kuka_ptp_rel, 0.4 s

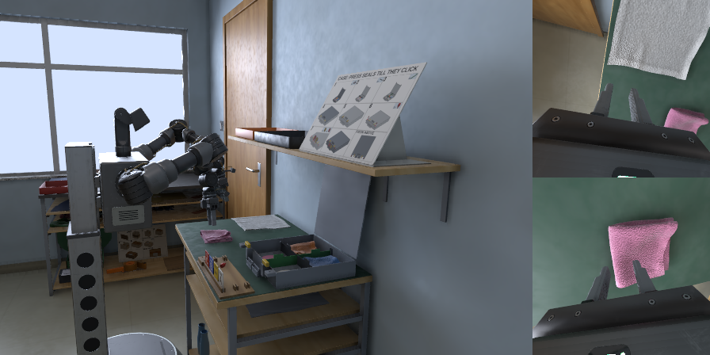R joints 112 -18 -114 90 -71 23 11, 437 45 844, 2 -20 -98, 6 -98 21, 40. L joints 122 31 -125 108 -58 8 -18, 567 238 912, 24 -5 -97, -6 -100 3, 30. Torso joints 616. Base. Camera -53 -1699 1381, 40 90 -17, 92 -40 1

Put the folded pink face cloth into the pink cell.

R: PTP_REL {A1 -0.68, A2 -0.47, A3 -0.44, A4 -0.39, A5 -0.23, A6 -0.47, A7 1.16}
